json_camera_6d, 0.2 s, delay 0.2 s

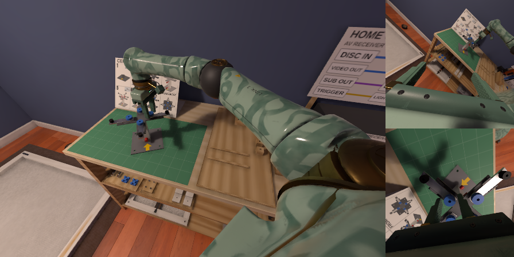R -185 -69 621, 0 73 68, -33 64 -69, 37. L -421 260 35, 1 -23 97, 93 -35 -9, 110. Base. Head -40 43. Camera 532, 0 -74 -68
{"right": {"position": [-0.185, -0.069, 0.621], "rotation": [0.944, 0.227, -0.239, -0.330, 0.642, -0.692], "gripper": 0.037}, "left": {"position": [-0.421, 0.260, 0.035], "rotation": [-0.359, -0.908, -0.215, 0.933, -0.347, -0.092], "gripper": 0.110}, "base": [0.000, 0.000, 0.000], "head": [-0.689, 0.743]}

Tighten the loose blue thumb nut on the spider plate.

{"right": {"position": [-0.185, -0.069, 0.620], "rotation": [0.827, -0.384, 0.411, 0.563, 0.567, -0.602], "gripper": 0.037}, "left": {"position": [-0.420, 0.260, 0.035], "rotation": [-0.358, -0.908, -0.215, 0.934, -0.347, -0.092], "gripper": 0.110}, "base": [0.000, 0.000, 0.000], "head": [-0.689, 0.743]}
